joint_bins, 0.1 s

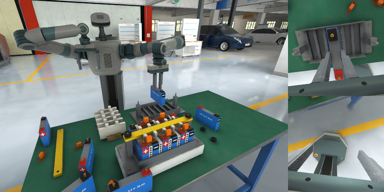R joints 107 20 -72 130 -63 97 -66, 360 -40 298, 0 0 -100, 0 -100 0, 128. L joints 124 68 -122 110 101 -86 63, 524 449 185, 0 0 -100, 42 -91 0, 27. Torso joints 656. Base. Camera 1391 357 538, -91 0 -42, 1 100 -2

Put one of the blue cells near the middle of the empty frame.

128 128 128 128 128 128 128 255 125 130 128 128 126 130 127 33 128 128 128 128
